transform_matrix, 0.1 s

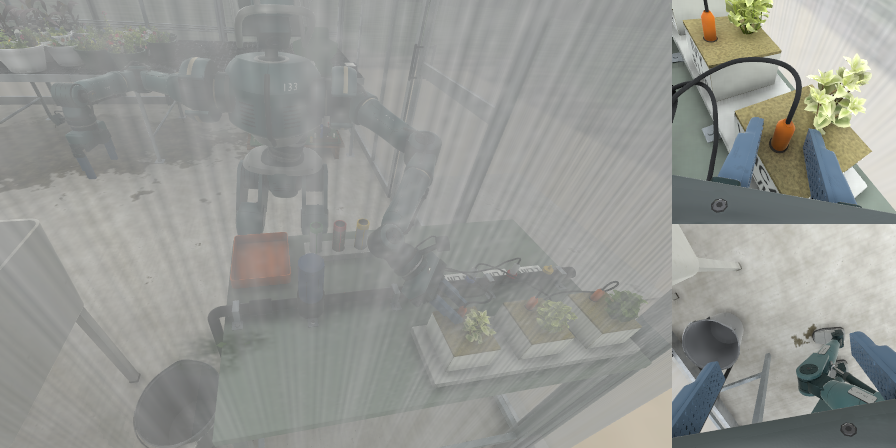R 170 -519 130, 0 0 -100, -100 0 0, 110. L 651 453 106, 44 75 -50, 87 -50 0, 36. Base. Camera 1039 164 644, -77 4 -63, 1 100 6
right matrix: -0.001 -1.000 -0.001 0.170 -1.000 0.001 0.001 -0.519 -0.001 0.001 -1.000 0.130; gripper: 0.110
left matrix: 0.245 0.866 0.436 0.651 0.431 -0.500 0.751 0.453 0.868 0.005 -0.496 0.106; gripper: 0.036
base: 0.000 0.000 0.000

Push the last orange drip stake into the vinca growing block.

left matrix: 0.248 0.861 0.443 0.640 0.429 -0.508 0.747 0.437 0.868 0.005 -0.496 0.121
